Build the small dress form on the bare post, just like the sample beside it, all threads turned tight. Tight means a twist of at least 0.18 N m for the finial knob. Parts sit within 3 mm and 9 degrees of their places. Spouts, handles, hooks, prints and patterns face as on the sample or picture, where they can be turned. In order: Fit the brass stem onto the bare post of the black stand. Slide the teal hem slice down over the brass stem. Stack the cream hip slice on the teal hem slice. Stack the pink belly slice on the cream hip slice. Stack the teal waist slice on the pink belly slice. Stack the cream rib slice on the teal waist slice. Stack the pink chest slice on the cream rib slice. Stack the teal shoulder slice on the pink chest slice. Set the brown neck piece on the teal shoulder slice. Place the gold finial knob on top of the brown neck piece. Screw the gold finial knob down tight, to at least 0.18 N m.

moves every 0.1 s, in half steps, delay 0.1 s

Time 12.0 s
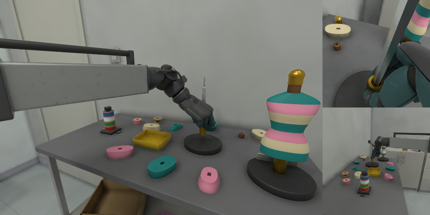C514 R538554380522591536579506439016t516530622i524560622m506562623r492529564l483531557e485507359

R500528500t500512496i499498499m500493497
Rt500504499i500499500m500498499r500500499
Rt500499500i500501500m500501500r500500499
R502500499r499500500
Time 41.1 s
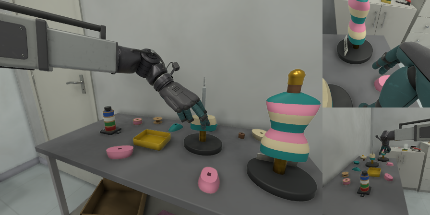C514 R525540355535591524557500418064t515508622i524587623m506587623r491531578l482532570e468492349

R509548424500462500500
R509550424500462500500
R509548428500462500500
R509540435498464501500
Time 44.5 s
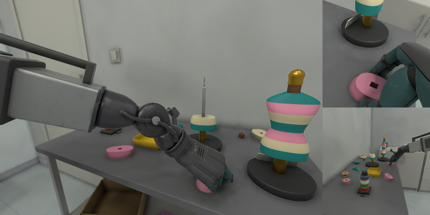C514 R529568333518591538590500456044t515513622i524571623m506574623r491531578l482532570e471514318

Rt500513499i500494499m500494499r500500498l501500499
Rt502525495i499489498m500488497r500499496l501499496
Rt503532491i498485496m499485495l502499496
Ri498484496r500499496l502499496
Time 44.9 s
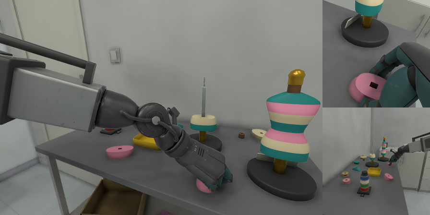C514 R529568333518591538590500456040t516516622i524570623m506572623r492531575l483531567e471514318

Rt502532490i498481495m499483494r500499496l502500496
Rr500499496l501499496
Rr500499496l501499496
Rr500499496l500499496
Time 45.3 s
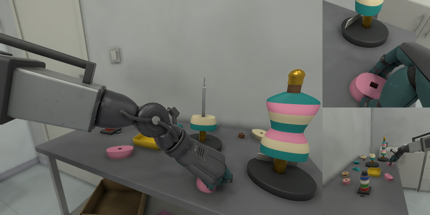C514 R529568333518591538590500456039t516516622i524570623m506572623r492529571l484530562e471514318

hold
Rr500499496
R501486502
R501464502r500500496l500501499
R500454507501508502500
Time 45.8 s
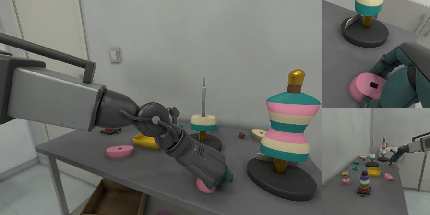C514 R529566333518591538590500456039t515516622i524570623m506572623r492528568l483530558e471512318

R497458514501520502500
R498462523500530500500t503531490r500500497l500501500
R497466525500536500500
R498466530500540500500
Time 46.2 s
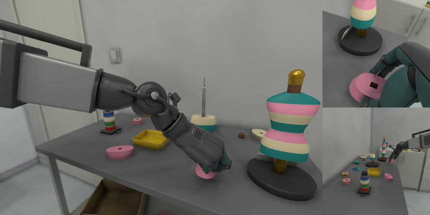C514 R529557336523591535582501443039t515516622i524569623m506572623r492529565l483531557e469504327

R499462532500540500500
R501454535499540498500
R502448537500540500500
R502440541500540500500
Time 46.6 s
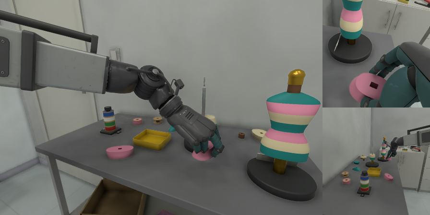C514 R529548342533591526562500422039t515516622i524569623m506572623r492528565l483531557e470497341

R503432546500538500500
R505422549498538501500
R506414551498538501500
R506408555500540500500
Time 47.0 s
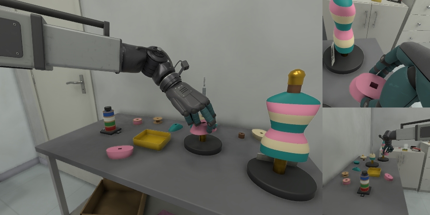C514 R529533351539591516538500407039t515516622i524569623m506572623r492528565l483531557e476484357

R504404559501540502500
R504406559501538502500
R504414559500538500500
R503424557500538500500
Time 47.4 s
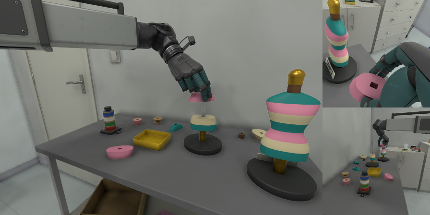C514 R530513362542591504510500400039t515516622i524569623m506572623r492528564l483531557e483467375

R504434554500538500500
R503450546501534502500t504532490
R505468535499526503500
R504482521498514501500
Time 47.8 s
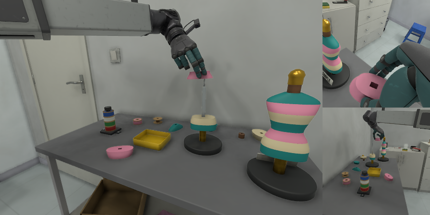C514 R530501371541591493484500401039t516516622i524569623m506572623r492528564l483531557e492458389

R502494511500506500500
hold
R500500500
hold
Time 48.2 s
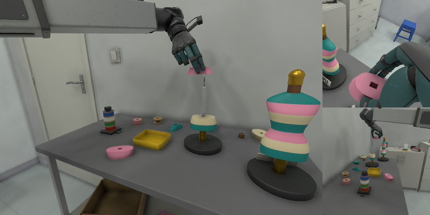C514 R531499373541591491479500402039t516516622i524569623m506572623r492528564l483531557e493457390

hold
hold
R500500500
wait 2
R502500503
R515502516
R528502530501498502500
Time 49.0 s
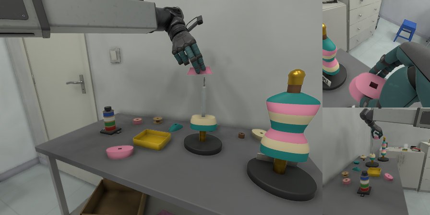C514 R532499374541591491479500402039t516516622i524569623m506572623r492528564l483531557e494457391

R530504533
R524506527
R513510518
R507514507500498500500
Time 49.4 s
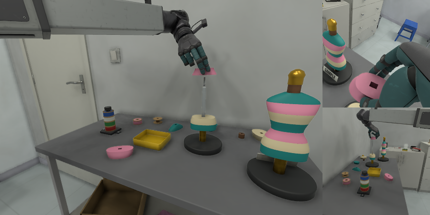C514 R537501380540591492480500402039t516516622i524569623m506572623r492528564l483531557e499458396

R501520502
R500526500
R500532500
R500534500
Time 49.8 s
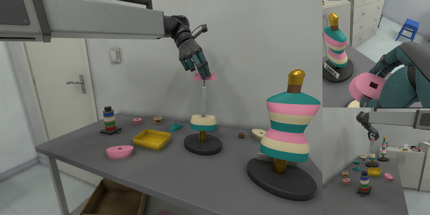C514 R537506380540591492481500402039t516516622i524569623m506572623r492528564l483531557e499463396

R500534500
R498536501
R499548503
R501564502t501532489i497481495m500485495
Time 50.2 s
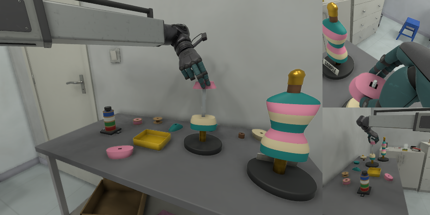C514 R537515380540591492481500402039t517516622i524569623m506572623r492528564l483531557e499470396

R500582500
R500592500
R500582500
R500564500
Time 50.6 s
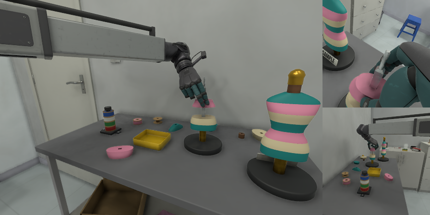C514 R537532380540591492481500402039t515516622i524570623m507572623r492528564l483531557e499485396

R498544501
R500528500t502524494i498485497m499488497
Rt500508499i499495499m500496499
Rt500499500i500501500m500501500r500499500
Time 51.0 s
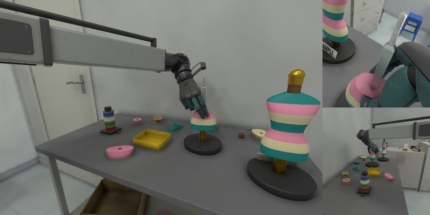C514 R537538380540591492481500402040t516516622i524570623m507572623r492528564l483531557e499491396

R501500502r500500501
R501498502i500501500m500501500r500501500
Rt500500499i500501500m500501500r500500499
Rt500497500i500503500m500503500r500500499
Rt500495500i500508500m500507500r500500503l500500504
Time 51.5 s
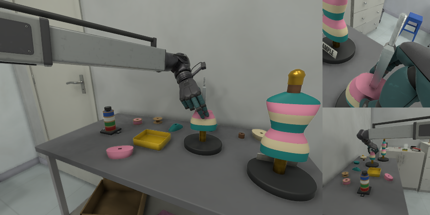C514 R537538380540591492481500402044t516514622i524572623m507574623r492528565l483531557e499491396

Rt499498500m500505500r499501507l499500505
Rt499502500r499501505l500500508
Rt499504500r500500503l500499507
R492494503t500504500m499500500r500501503l500500506
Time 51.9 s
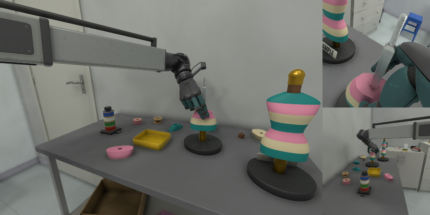C514 R537538380540591492481500402052t515512622i524580623m507580623r492529571l482531563e499491396

R479482504r500501503
R462470507r500501503
R450460510r500501503l500501502
R447450517498496501500t500496500i500505500m500505500l500501502
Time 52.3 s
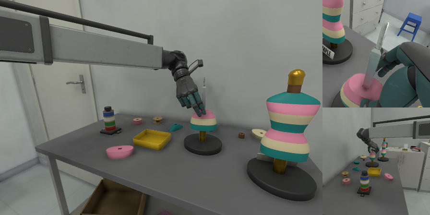C514 R532534381540591493481500402050t515515622i524580623m506580623r492530575l482531568e492486397

R455438526498486501500t500492500i500508500m500508500r499501502l500501502
R464432537500476500500t500493500l500501502
R470432547500470500500
R475434554500468500500
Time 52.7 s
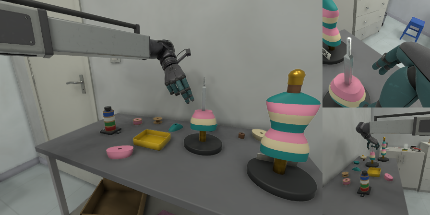C514 R522521387541591497493500400064t515508622i524588623m506587623r491531578l481532570e481474400

R475434561500466500500l501500501
R471436563500466500500
R468438565500468500500
R471448556500472500500
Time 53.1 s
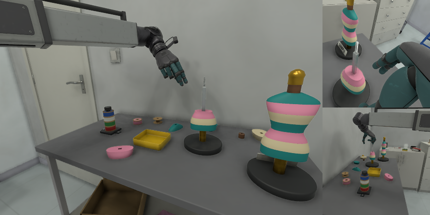C514 R517507400540591507517500401065t515508622i524588623m506588623r491532578l482532571e470462406

R477462543502480499500
R487476527502488499500
hold
R501498502500498500500
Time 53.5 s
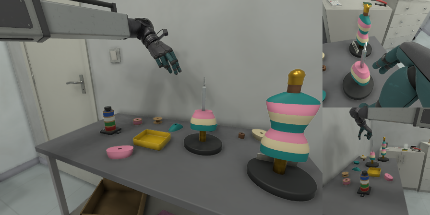C514 R512500408539591512530500405065t515508622i524588623m506588623r491532578l482532571e465457408

hold
hold
hold
hold
B502493500
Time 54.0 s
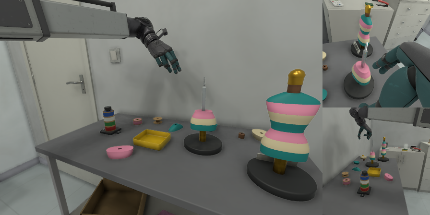C514 R512500408539591512530500405065t515508622i524588623m506588623r491532578l482532571e465457408

B505480500
B508466501
B511454501
B513446501
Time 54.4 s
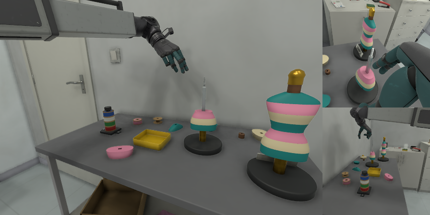C514 R525500405539591512530500405065t515508622i524588623m506588623r491532578l482532571e478457405

B514441502
R499500503 B515439502
B514441501
B513448501
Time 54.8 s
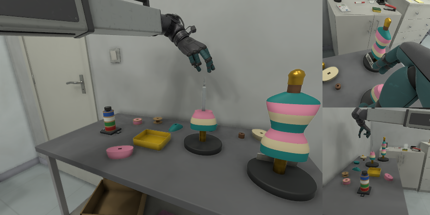C514 R549500401539591513531500405065t515508622i524588623m506588623r491532578l482532571e502457401

B510458501
B508470501
B504483501
hold
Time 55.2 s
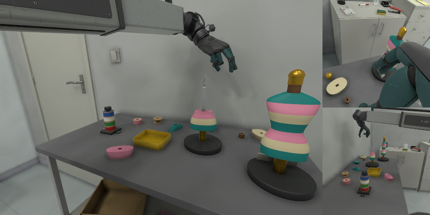C514 R563500398539591513531500405065t515508622i524588623m506588623r491532578l482532571e515457399

hold
hold
hold
hold
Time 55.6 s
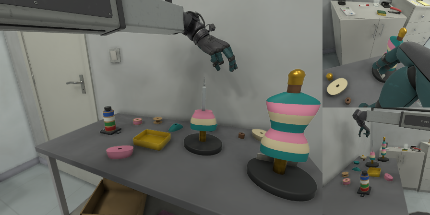C514 R562500398539591513531500405065t515508622i524588623m506588623r491532578l482532571e515457399

hold
hold
R503520508500494500500
R503546517500486500500
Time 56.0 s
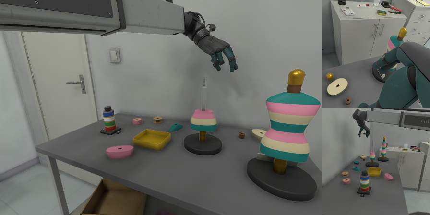C514 R563501399539591513532500405065t515508622i524588623m506588623r491532578l482532571e515458399

R502576525500478500500
R500594531500470500500
R497604533500466500500
R491606534500466500500
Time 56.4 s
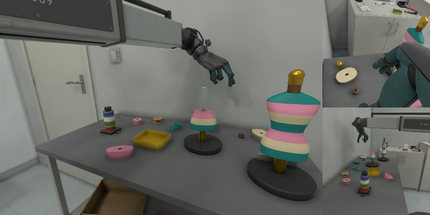C514 R562519405535591520550500413065t515508622i524588623m506588623r491532578l482532571e512474398

R486608535502466499500
R483608532502466499500
R479606530500466500500
R478602528500470500500
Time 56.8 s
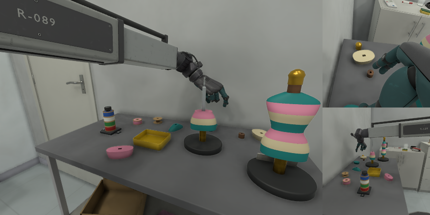C514 R559542412530591528569500428065t515508622i524588623m506588623r491532578l482532571e507494396

R483584522500478500500
R488560515502486499500
R495532508
R498512501501498502500
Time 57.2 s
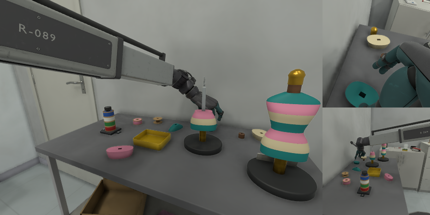C514 R556555415527591532577499436065t515508622i524588623m506588623r491532578l482532571e504505395

hold
R500498500
hold
hold
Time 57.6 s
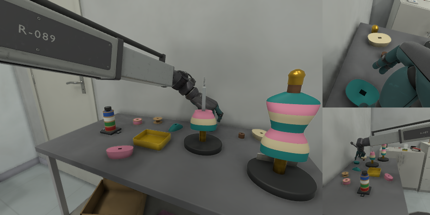C514 R556555415526591532577500436065t515508622i524588623m506588623r491532578l482532571e504505395

R507516507
R511534514
R512548516499498498500
R510550512t500502500i500501500m500498500
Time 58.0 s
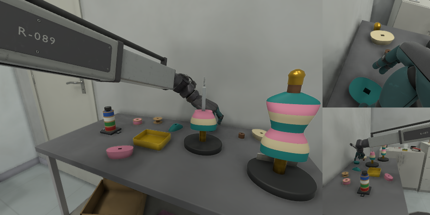C514 R557561417527591532578500437065t515508622i524588623m506588623r491532578l482532571e506510397

R504542507500500500500t500505500i500498500m500495500
R501528502
R500514500i500496500m500495500
Rt500502500i500496500m500495500
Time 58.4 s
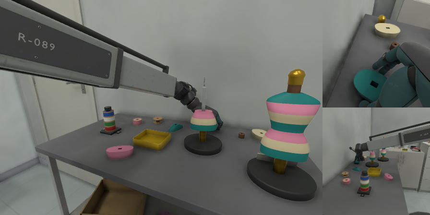C514 R558568418527591532578500437057t515512622i524585623m506583623r491532578l482532571e506516398

Ri500496500m500495500
Rt500502500i500496500m500494500
Rt500502500i500496500m500494500
Rt500503500i500496500m500494500
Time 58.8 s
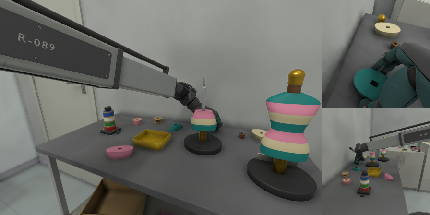C514 R558568418527591532578500437048t515514622i524580623m506576623r491532578l482532571e506516398

Rt500503500i500496500m500494500
Rt500499500i500496500m500499500
Ri500495500
Ri500494500
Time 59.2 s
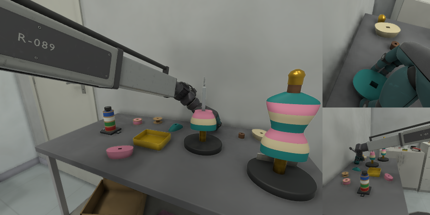C514 R558568418527591532578500437046t515514622i524576623m506573623r491532578l482532571e506516398

Rt500504499i500498500m500497499
Rt500512498i499496499m500494498r500499497l501500499
Rt501519497i499493499m500491498r501499496l502499496
Rt502521496i499490499m500490497
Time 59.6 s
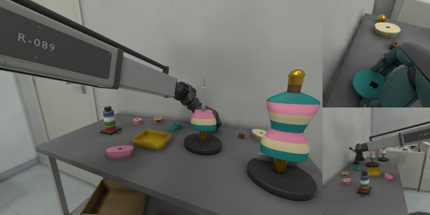C514 R558568418527591532578500437043t515515622i524575623m506572623r491531577l482532569e506516398

Rt502520496i499490499r500499496l502499496
Ri499489499m500489497r500499496l502499496
Rr500499496l501499496
Rr500499496l501499496
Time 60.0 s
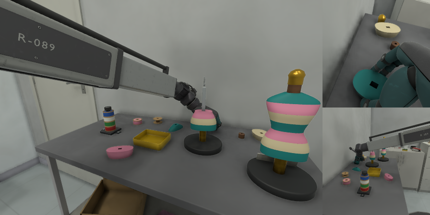C514 R558568418527591532578500437042t515516622i524574623m506571623r492530573l484530563e506516398

Rr500499496l501500497
Rm499490497r500499496
Rr500499496l500501498
hold
R500488500r500500496l500501498
R500466500
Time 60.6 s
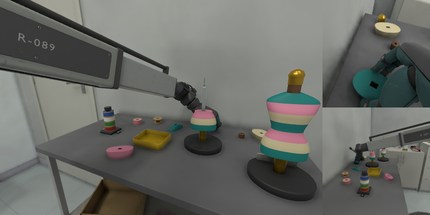C514 R558568418527591532578500437042t515516622i524574623m506571623r492528567l483530559e506515398

R501442497500492500500
R498428494500480500500i499490498r500500497l500500499
R495426489500468500500
R495430489500462500500
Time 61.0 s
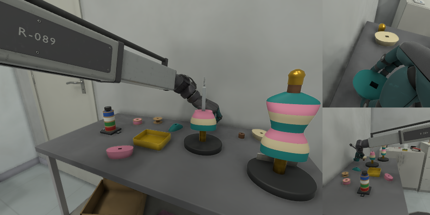C514 R558555418523591534583500444042t515516622i524574623m506571623r492528565l483531557e506504393

R496436490500462500500
R496440493502462499500
R497446495502462499500
R497450495500460500500
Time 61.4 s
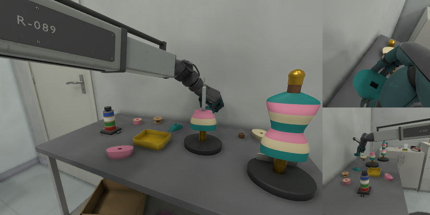C514 R556542416513591540595500469042t515516622i524574623m506571623r492528564l483531556e506493382

R498454494500460500500
R500456496500462500500
R498462497500462500500
R498464497500460500500
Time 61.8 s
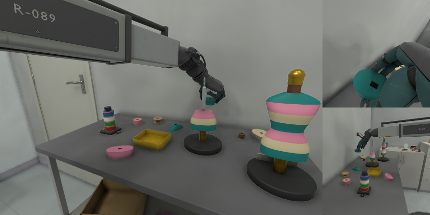C514 R555533415501591542600500497042t515516622i524574623m506571623r492528564l483531556e509485373

R497468495500460500500
R497468495500460500500
R497470492501462502500
R496474493501462502500
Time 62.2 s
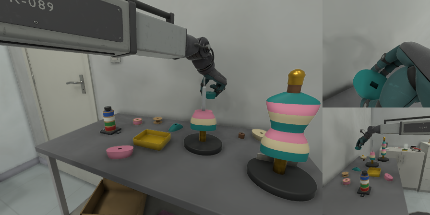C514 R554526414490591540597500525042t515516622i524574623m506571623r492528564l483531556e515479366

R496476490500460500500
R495476489500460500500
R496478486500460500500
R493478485498460501500
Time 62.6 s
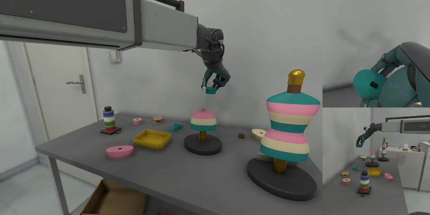C514 R552520411478591536586500551042t515516622i524574623m506571623r492528564l483531556e522475361

R494478483498462501500
R493476481500462500500
R491476478501460502500
R488474474501460502500
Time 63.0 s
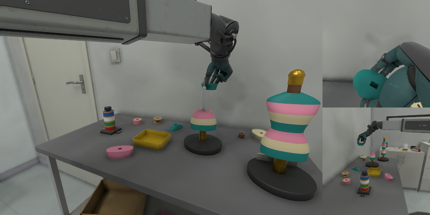C514 R550516407469591528568500573042t515516622i524574623m506571623r492528564l483531556e529471356

R489472471498462501500
R488470470498462501500
R489470467498460501500
R488468465498460501500
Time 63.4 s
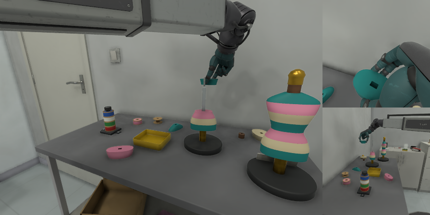C514 R548509401462591519545500589042t515516622i524574623m506571623r492528564l483531556e536465352

R485464462498462501500
R484464460498462501500
R484468463499466503500
R486474471499474503500
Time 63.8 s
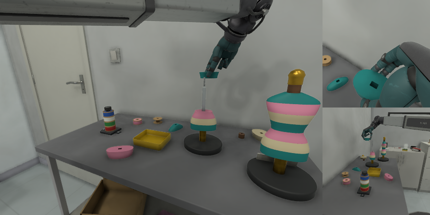C514 R544502392459591507519500598042t515516622i524574623m506571623r492528564l483531556e541459348

R492484479498484501500
hold
R500498500
hold
